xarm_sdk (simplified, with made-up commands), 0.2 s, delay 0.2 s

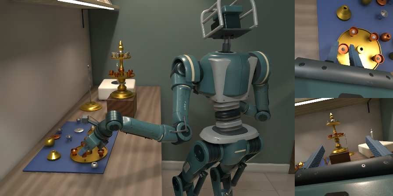R 305 74 212, 46 80 38, 87 -50 1, 110. L -82 725 61, 43 54 -73, 78 -63 0, 27. Base. Camera -1004 775 577, 90 -32 -31, -33 -94 0
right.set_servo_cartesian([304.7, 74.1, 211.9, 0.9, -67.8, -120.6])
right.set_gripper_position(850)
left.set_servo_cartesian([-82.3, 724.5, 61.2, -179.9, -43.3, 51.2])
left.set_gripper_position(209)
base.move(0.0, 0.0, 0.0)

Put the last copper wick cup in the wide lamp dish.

right.set_servo_cartesian([304.7, 74.4, 211.8, 0.9, -67.8, -120.6])
left.set_servo_cartesian([-82.2, 723.4, 55.5, -180.0, -43.2, 51.3])
left.set_gripper_position(164)
